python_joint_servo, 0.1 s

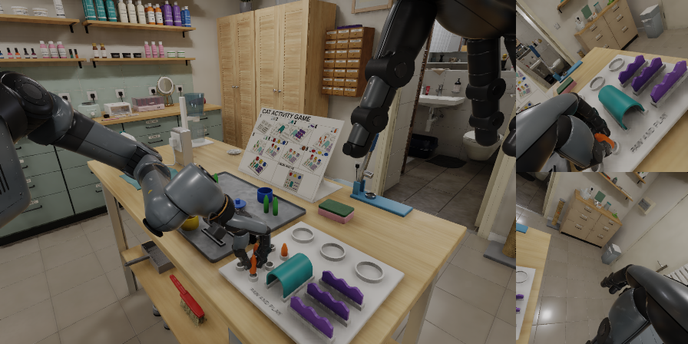R joints 89 67 -54 84 -103 85 -144, 649 -169 1264, 0 -1 -100, 100 0 0, 96, tips 17 -13 122, 29 106 123, 6 107 125, -18 107 121. L joints 32 44 -57 122 13 -97 92, 534 116 921, 0 -2 -100, -91 -41 1, 5, tips 16 -37 123, 25 -59 125, 6 -56 124, -14 -43 57. Torso joints 700. Camera 493 -353 1319, 11 92 -38, 99 -12 -1
right.servo_j([1.560, 1.175, -0.946, 1.462, -1.789, 1.479, -2.516])
right.gripper.move(0.096)
right.move_thumb(0.017, -0.013, 0.122)
right.move_index(0.029, 0.106, 0.123)
right.move_middle(0.006, 0.107, 0.125)
right.move_ring(-0.018, 0.107, 0.121)
left.servo_j([0.567, 0.768, -0.999, 2.123, 0.229, -1.692, 1.606])
left.gripper.move(0.005)
left.move_thumb(0.016, -0.037, 0.123)
left.move_index(0.025, -0.059, 0.125)
left.move_middle(0.006, -0.056, 0.124)
left.move_ring(-0.014, -0.043, 0.057)
torso.move(0.700)

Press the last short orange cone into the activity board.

left.servo_j([0.560, 0.770, -1.010, 2.124, 0.204, -1.682, 1.616])
left.gripper.move(0.000)
left.move_thumb(0.023, -0.075, 0.102)
left.move_index(0.023, -0.037, 0.114)
left.move_middle(0.006, -0.038, 0.114)
left.move_ring(-0.013, -0.043, 0.057)
